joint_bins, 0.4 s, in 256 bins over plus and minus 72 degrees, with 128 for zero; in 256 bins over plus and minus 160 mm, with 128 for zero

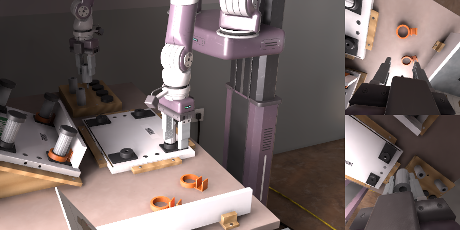R joints 2 39 24 95 -2 22 -45, 449 -205 198, -1 -1 -100, 71 -71 0, 35. L joints 32 31 42 94 0 13 160, 351 370 166, 0 0 -100, -21 98 0, 56. Torso joints 873. Base. Camera 772 1274 671, -38 -83 -40, -91 41 1

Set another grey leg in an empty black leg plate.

103 133 129 124 129 126 153 69 128 128 128 128 128 128 128 153 128 128 128 128
